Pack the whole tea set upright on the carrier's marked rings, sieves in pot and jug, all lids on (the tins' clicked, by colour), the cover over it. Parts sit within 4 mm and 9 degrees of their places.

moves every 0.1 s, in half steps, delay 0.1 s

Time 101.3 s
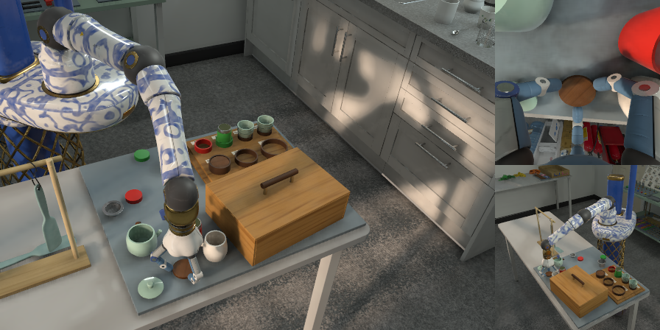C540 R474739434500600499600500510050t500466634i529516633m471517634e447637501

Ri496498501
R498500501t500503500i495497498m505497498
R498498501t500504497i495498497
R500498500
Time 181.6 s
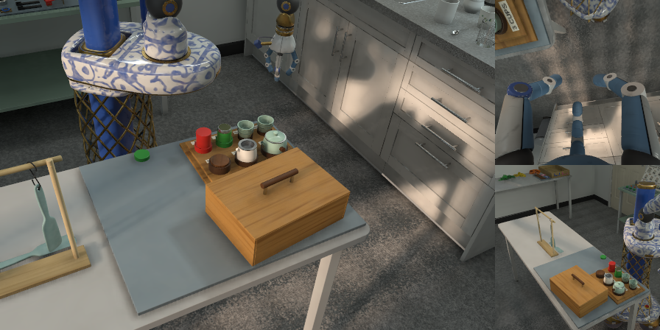C540 R539706623499600499523501597055t500464647i531518646m469518646e493577633

R463490409500510500500
R454494402500512500500
R449496400500512500500
R445498401500512500500e490488450
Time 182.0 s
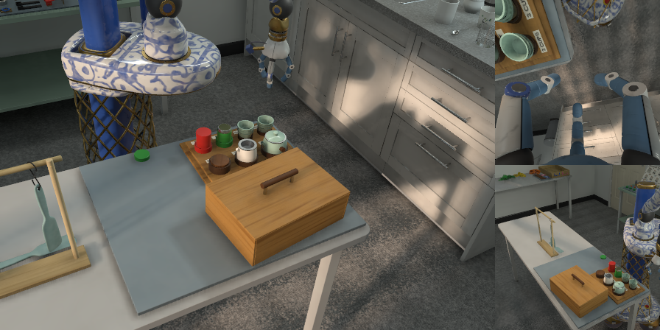C540 R532703606499600500529500596060t500462647i533519646m467519647e490572623

R439502403500514500500
R435504409498516501500
R429506411498516501500
R427506416499516503500
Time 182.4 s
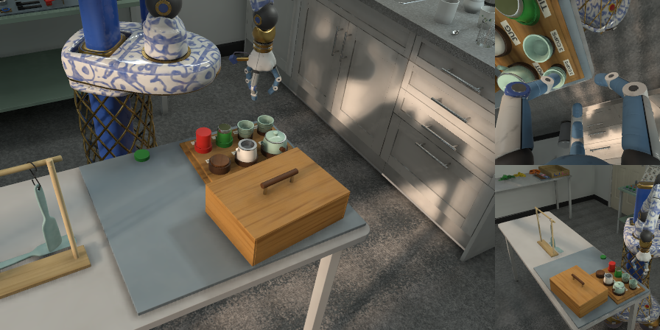C540 R519704585499600501539500592060t500462647i533519646m467519647e487570611

R422508420498516501500
R417510424500516500500
R412512428500516500500
R408512433498518501500
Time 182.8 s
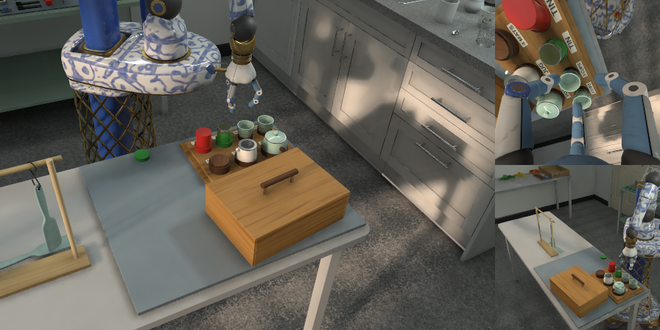C540 R502705568499600501549500587060t500462647i533519646m467519647e483569598

R405514439498518501500e476504445
R403516444499516503500e473508442
R401520449499516503500e463510435
R396522455498516501500e448510427
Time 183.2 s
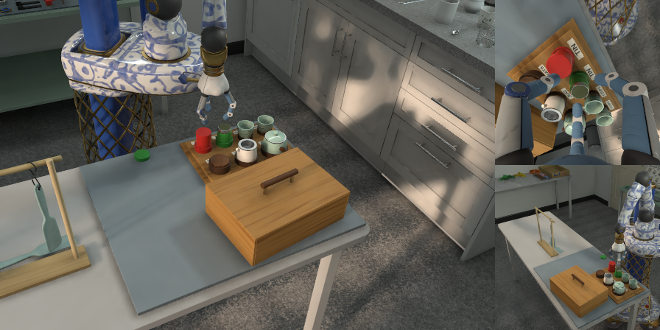C540 R482708555499600501559500580060t500462647i533519646m467519647e477569585

R392522460498516501500e430510425
R392526467499516503500e416514428
R391530469501516502500e407520432
R392534473500514500500e403526437
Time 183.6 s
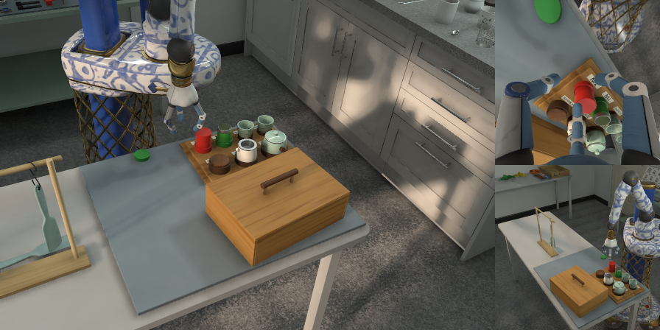C540 R460713547499600501568500573060t500462647i533519646m467519647e462572569

R393540479498512501500e402532440
R403552486499512503500e407542442
R418558491501510502500e419550446
R447552494500506500500
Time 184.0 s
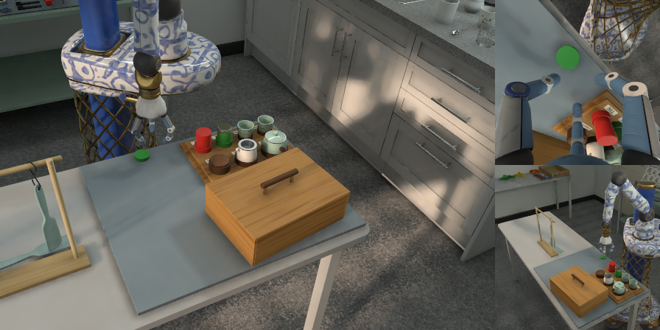C540 R438722543499600501575500567060t500462647i533519646m467519647e442579556

R473538497
R491520499
R498506501
hold
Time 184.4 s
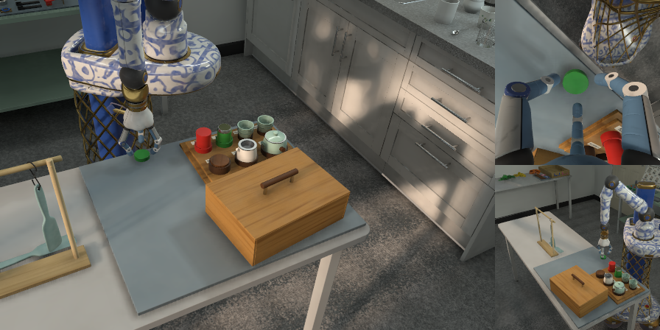C540 R431731542500600502576499565060t500462647i533519646m467519647e433586549

hold
hold
R501508497498502501500
R503516497
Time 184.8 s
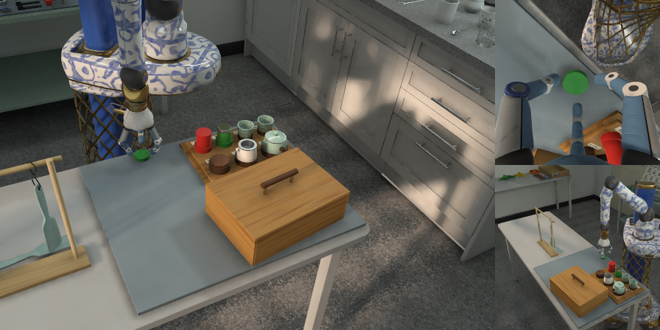C540 R431731542499600501576500565060t500462647i533519646m467519647e433586549

R503524497498500501500
R501526497
R500518500
hold
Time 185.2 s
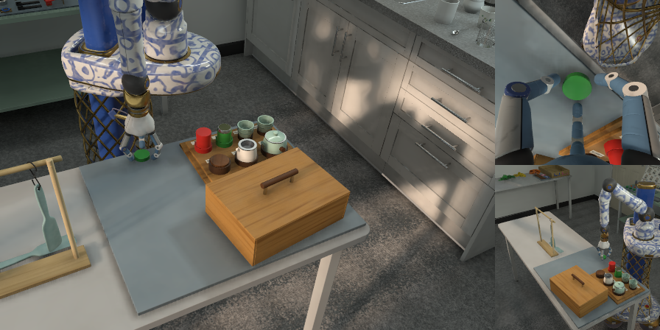C540 R431736541499600500577501564060t500462647i533519646m467519647e433591546

hold
hold
Rt500505500i496498500m504498500
hold
Rt500505500i496498500m504498500
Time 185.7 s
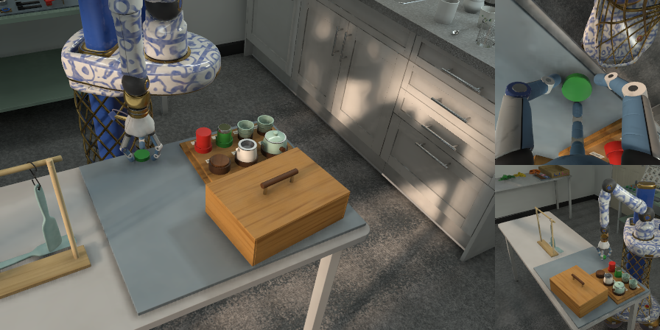C540 R431736542499600500577501564054t500465647i531518646m469518647e433591545

Rt500505500i496498500m504498500
Rt500505500i496498500m504498500
Rt500505500i496498500m504498500
Rt500505500i496498500m504497500
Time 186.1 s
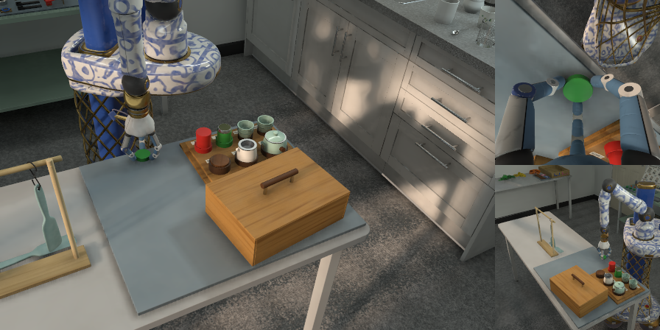C540 R431736542499600500577501564045t500471647i527516647m473516647e433591545

Rt500502499i498499499m502498499
Rt500505498i494496498m507496498
Rt500508497i489493496m511494496
R504488499t500509497m511494496
R508470497
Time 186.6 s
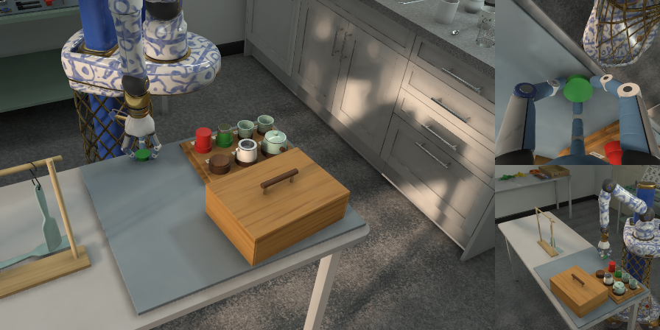C540 R431736542499600500577501564043t500471646i526515646m475515646e433591545

R528454494500498500500
R559444487500494500500
R588440485500490500500
R600444489500490500500
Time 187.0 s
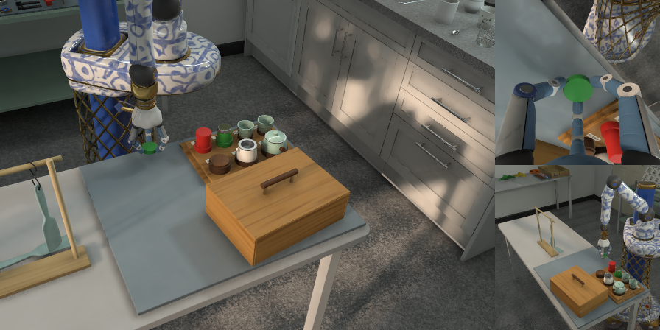C540 R440726539499600500575501566042t500472646i526515646m475515646e440583551

R603448497499488498500
R602454506501488497500e576468557
R602456518502486499500e573472561
R604460528500486500500
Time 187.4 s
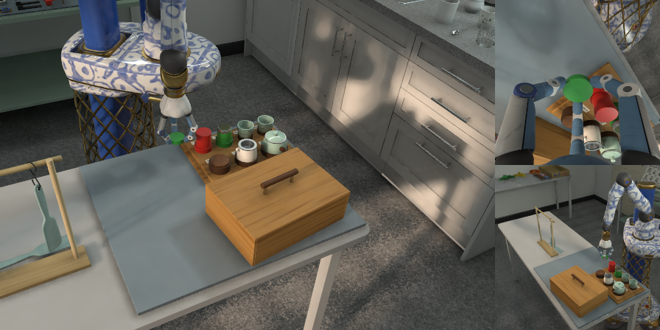C540 R461715539499600500569501572042t500472646i526515646m475515646e458575563

R602464540500486500500
R597472550502488499500
R591484558501488497500
R585502563501490497500
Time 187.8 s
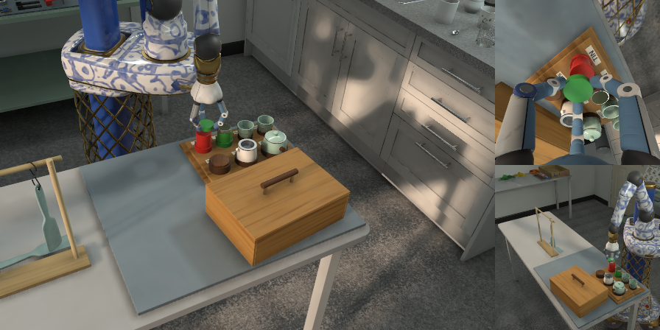C540 R482708548499600500562501579042t500472646i526515646m475515646e470570576

R566518553500492500500
R538532533
R514528514501498497500
R503514503
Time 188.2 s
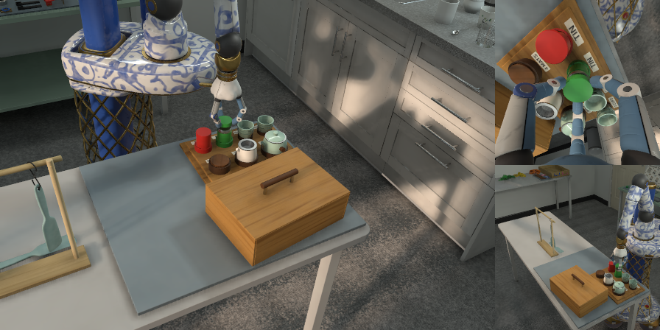C540 R494713557498600499558502582042t500472646i526515646m475515646e480572581

hold
hold
hold
hold
